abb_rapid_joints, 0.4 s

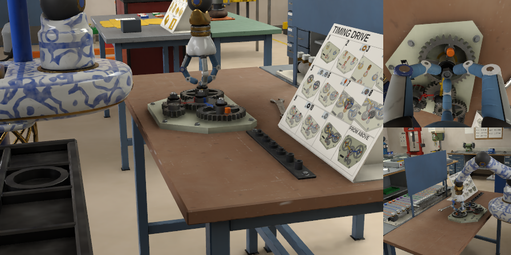R joints -62 53 -54 114 62 47 5, 455 144 64, 0 0 -100, 83 -56 0, 26, tips 0 -21 132, 19 10 133, -18 11 133. Torso joints 578. Base. Camera 34 -1599 452, 21 94 -28, 97 -22 -3
MoveAbsJ [-61.9,53.4,-53.9,114.3,62.1,47.4,4.7], vmax, fine, tool0;
g_MoveTo 26.5;
Set_thumb [0.0,-21.2,132.4];
Set_index [18.6,10.4,132.5];
Set_middle [-18.3,10.6,132.6];
Set_torso [578.1];
Set_base [0.0,0.0,0.0];

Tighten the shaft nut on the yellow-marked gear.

MoveAbsJ [-56.1,47.9,-45.5,114.1,53.4,41.7,-42.0], vmax, fine, tool0;
g_MoveTo 26.3;
Set_thumb [0.0,-21.3,132.5];
Set_index [18.8,10.4,132.7];
Set_middle [-18.6,10.6,132.8];
Set_torso [576.9];
Set_base [0.0,0.1,0.0];
